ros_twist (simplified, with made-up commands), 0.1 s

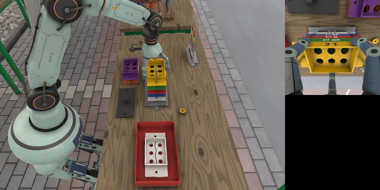R 408 222 162, 0 0 -100, 50 86 0, 115, tips 0 -65 148, 53 26 148, -63 35 146. Base. Camera 406 -568 823, -5 68 -73, 100 1 -5

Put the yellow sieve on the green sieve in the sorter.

twist: {linear: {x: 0.000, y: 0.000, z: 0.064}, angular: {x: 0.00, y: 0.00, z: 0.00}}
gripper: {position: 0.132}
thumb: {thumb_x: 0.000, thumb_y: -0.077, thumb_z: -0.009}
index: {index_x: 0.097, index_y: 0.070, index_z: -0.007}
middle: {middle_x: -0.061, middle_y: 0.036, middle_z: 0.002}
cmd_vel: {linear: {x: 0.000, y: 0.000}, angular: {z: 0.00}}
